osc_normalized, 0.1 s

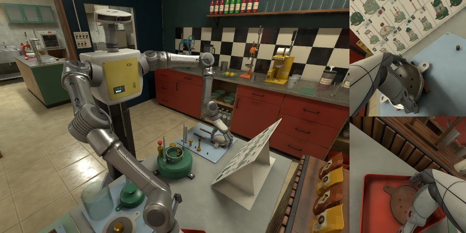R 844 -306 28, -8 2 -100, 100 -1 -8, 104, tips 8 -20 128, 25 123 129, 7 123 129, -11 123 126. L 600 356 21, -5 0 -100, -100 0 5, 104, tips 10 2 135, 33 -116 129, 7 -124 127, -23 -119 125. Base. Camera 980 -506 700, -59 65 -48, 74 67 0

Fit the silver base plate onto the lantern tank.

[0.004, 0.004, 0.047, 0.000, 0.000, 0.000, -1.00, 0.000, 0.000, 0.000, 0.000, 0.000, 0.000, 0.000, 0.000, 0.000, 0.000, 0.000, 0.000, 0.000, -0.004, 0.049, 0.000, 0.000, 0.000, -0.76, 0.000, 0.000, 0.000, 0.000, 0.000, 0.000, 0.000, 0.000, 0.000, 0.000, 0.000, 0.000, 0.000, 0.000, 0.000]
